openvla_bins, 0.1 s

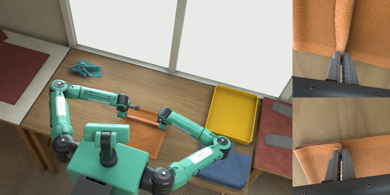R 116 189 2030, 3 44 90, -34 85 -40, 4. L -137 115 2073, 3 44 90, -34 85 -40, 5. Base. Camera 1780, 3 -59 -81

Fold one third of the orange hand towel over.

128 129 128 129 128 129 0 127 129 128 129 128 128 15 128 128 128
